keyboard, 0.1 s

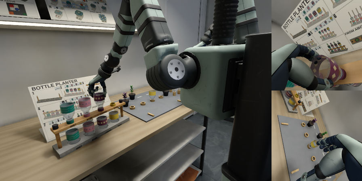R 372 85 902, 0 100 1, -96 -1 28, 81, tips 13 -10 103, 18 89 104, 3 90 105, -11 90 102. L -206 214 691, -1 100 -1, 98 1 -22, 49, tips 12 -6 105, 20 -67 105, 5 -67 105, -8 -30 53. Base. Camera 1218, -2 28 96, 100 5 0

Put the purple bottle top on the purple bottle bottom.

L> e11 x14
